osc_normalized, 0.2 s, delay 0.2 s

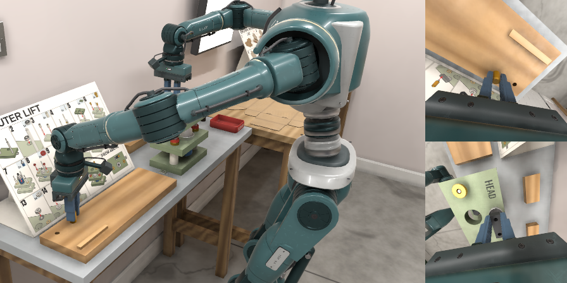R 450 -119 186, 0 0 -100, 99 -17 0, 19. L 525 354 25, 1 0 -100, -18 98 0, 16. Base. Camera -30 1163 687, 23 -88 -43, -96 -28 7

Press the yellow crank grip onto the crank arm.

[0.000, 0.000, -0.029, 0.000, 0.000, 0.000, 1.00, 0.000, 0.000, 0.000, 0.000, 0.000, 0.000, 0.99, 0.000, 0.000, 0.000]
